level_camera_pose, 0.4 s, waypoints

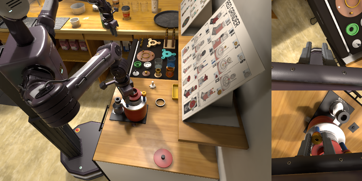R -98 658 510, 0 100 0, -48 0 88, 24. L -207 660 1126, 12 99 12, 73 -1 -69, 23. Base. Camera 856, -6 76 65, 100 7 0
R475664377500600500452500588024 L448665531512599512573499431023 B500500500

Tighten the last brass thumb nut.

R476664378499600500488500599039 L448665532512599512573499431023
